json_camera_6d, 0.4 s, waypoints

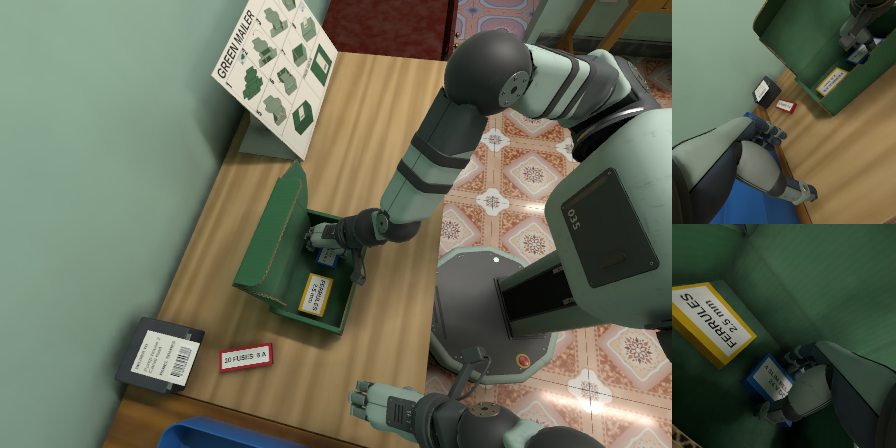R -18 63 731, 7 40 91, -95 -26 19, 58, tips 13 4 105, 18 74 106, 3 75 105, -11 74 102. L 79 267 493, 8 40 91, 98 12 -14, 70, tips 13 2 105, 18 -80 105, 3 -81 105, -11 -81 102. Base. Camera 1510, -7 -40 -92
{"right": {"position": [-0.018, 0.063, 0.731], "rotation": [-0.309, 0.880, -0.360, -0.948, -0.257, 0.186], "gripper": 0.058, "thumb": [0.013, 0.004, 0.105], "index": [0.018, 0.074, 0.106], "middle": [0.003, 0.075, 0.105], "ring": [-0.011, 0.074, 0.102]}, "left": {"position": [0.079, 0.267, 0.493], "rotation": [0.160, -0.909, 0.385, 0.984, 0.115, -0.136], "gripper": 0.070, "thumb": [0.013, 0.002, 0.105], "index": [0.018, -0.080, 0.105], "middle": [0.003, -0.081, 0.105], "ring": [-0.011, -0.081, 0.102]}, "base": [0.000, 0.000, 0.000]}

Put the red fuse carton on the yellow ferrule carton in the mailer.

{"right": {"position": [-0.018, 0.039, 0.676], "rotation": [-0.306, 0.881, -0.360, -0.950, -0.255, 0.183], "gripper": 0.070, "thumb": [0.013, -0.002, 0.105], "index": [0.018, 0.080, 0.106], "middle": [0.003, 0.080, 0.105], "ring": [-0.010, 0.081, 0.102]}, "left": {"position": [0.070, 0.265, 0.498], "rotation": [0.377, -0.830, 0.411, 0.926, 0.326, -0.190], "gripper": 0.070, "thumb": [0.013, 0.002, 0.105], "index": [0.018, -0.081, 0.105], "middle": [0.004, -0.081, 0.105], "ring": [-0.011, -0.081, 0.102]}, "base": [0.000, 0.000, 0.001]}
